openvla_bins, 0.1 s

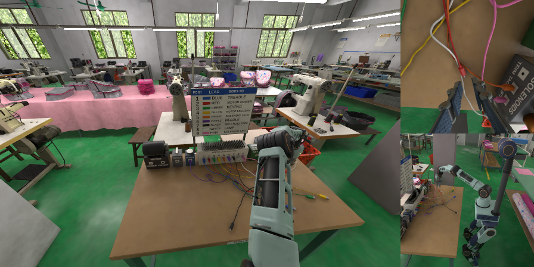R 575 194 877, 28 69 67, -56 -45 70, 24. Base. Head -6 32. Camera 722, 0 -85 -53

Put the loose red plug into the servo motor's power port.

129 137 131 128 127 127 35 128 128 128 128 128
